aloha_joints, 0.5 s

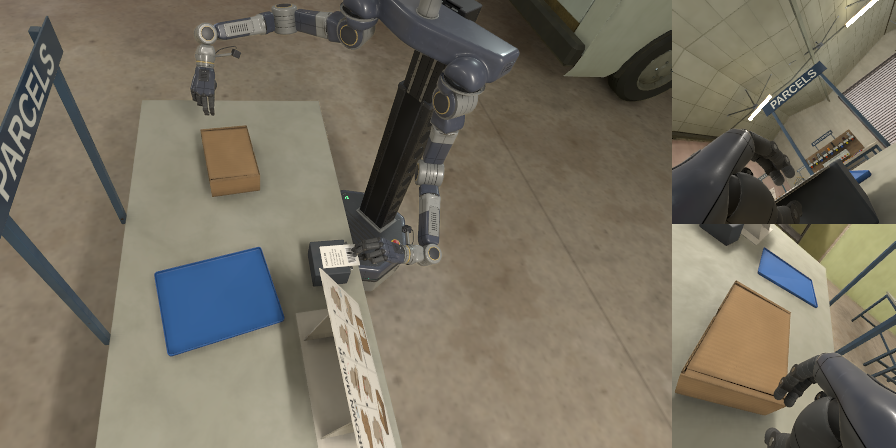R joints 72 74 -82 61 106 -72 -67, 513 -440 144, 0 0 -100, 66 75 0, 30, tips 15 24 124, 24 69 126, 6 70 125, -10 40 66, -21 39 59. L joints 78 8 -36 65 111 -81 -112, 476 302 78, 77 -48 -42, -35 23 -91, 24, tips 15 -27 124, 23 -66 125, 6 -66 125, -10 -40 66, -21 -39 60. Torso joints 598. Base. Camera 1079 629 1117, -48 -35 -80, -73 67 15
[1.362, 0.142, -0.622, 1.130, 1.939, -1.420, -1.947, 0.25, 0.015, -0.027, 0.124, 0.023, -0.066, 0.125, 0.006, -0.066, 0.125, -0.010, -0.040, 0.066, -0.021, -0.039, 0.060, 1.257, 1.292, -1.438, 1.057, 1.853, -1.253, -1.169, 0.31, 0.015, 0.024, 0.124, 0.024, 0.069, 0.126, 0.006, 0.070, 0.125, -0.010, 0.040, 0.066, -0.021, 0.039, 0.059, 0.598, 0.000, 0.000, 0.000]

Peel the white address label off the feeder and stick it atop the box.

[1.362, 0.141, -0.622, 1.130, 1.939, -1.419, -1.947, 0.15, 0.015, -0.032, 0.124, 0.024, -0.060, 0.125, 0.006, -0.059, 0.125, -0.010, -0.040, 0.067, -0.021, -0.039, 0.059, 1.257, 1.292, -1.438, 1.056, 1.853, -1.253, -1.169, 0.32, 0.015, 0.024, 0.124, 0.024, 0.069, 0.126, 0.007, 0.070, 0.125, -0.010, 0.040, 0.067, -0.021, 0.039, 0.059, 0.598, 0.000, 0.000, 0.000]
